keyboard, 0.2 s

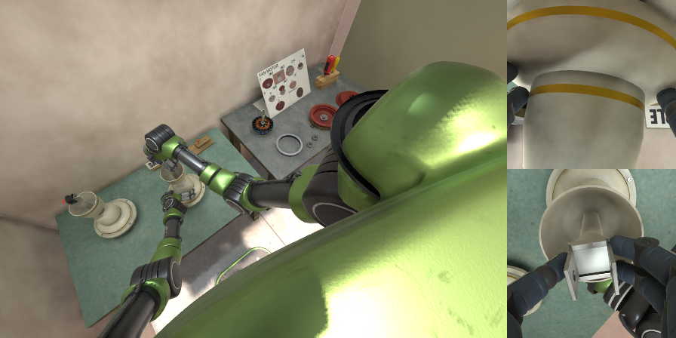R -380 747 430, 1 100 0, 96 -1 -30, 28, tips 0 -22 144, 12 22 146, -12 23 146. L -385 973 397, 8 76 64, -100 6 5, 110, tips 0 64 146, 12 -66 146, -12 -60 148. Base. Camera 1064, 0 87 49, 100 0 0

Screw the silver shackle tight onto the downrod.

R> s1 q1 x14 thumb 0 -8 3 index 0 7 1 middle 0 9 2 L> x15
